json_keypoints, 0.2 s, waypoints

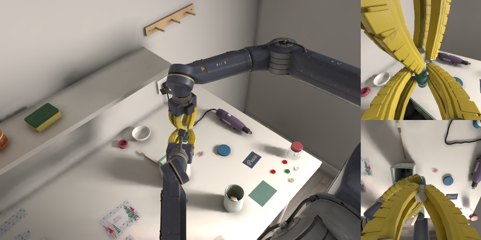R 625 76 247, 0 2 -100, 2 -100 -2, 9. L 630 71 201, 67 -68 -29, -71 -70 -1, 21. Camera 30 485 1068, 57 -38 -73, -61 -79 -6
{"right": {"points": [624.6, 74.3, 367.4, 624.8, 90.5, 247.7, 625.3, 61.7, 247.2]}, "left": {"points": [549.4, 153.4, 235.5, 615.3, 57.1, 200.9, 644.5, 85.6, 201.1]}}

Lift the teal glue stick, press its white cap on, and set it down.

{"right": {"points": [624.5, 73.2, 369.3, 624.6, 109.0, 249.9, 625.6, 41.2, 248.8]}, "left": {"points": [549.1, 154.0, 232.1, 622.2, 64.9, 197.1, 636.5, 78.9, 197.1]}}
